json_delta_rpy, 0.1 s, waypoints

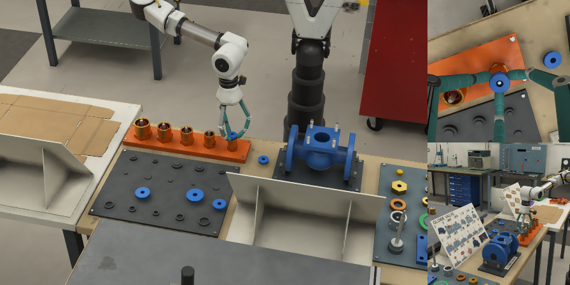R 411 -204 70, 2 5 -100, 76 64 5, 24, tips 0 -18 198, 17 10 199, -15 10 198. Base. Camera 2029 156 1445, -74 -19 -65, -24 97 -2

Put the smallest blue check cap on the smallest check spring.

{"arm": {"position": {"x": 0.1, "y": -0.2, "z": -2.6}, "rotation": {"roll": -0.2, "pitch": 0.2, "yaw": -0.4}, "grip": 0.23, "thumb": {"thumb_x": 0.0, "thumb_y": 32.4, "thumb_z": -12.9}, "index": {"index_x": -44.9, "index_y": -27.0, "index_z": -25.9}, "middle": {"middle_x": 42.6, "middle_y": -24.9, "middle_z": -24.7}}, "base": {"forward": -0.1, "left": 0.4, "turn_left": 0.0}}
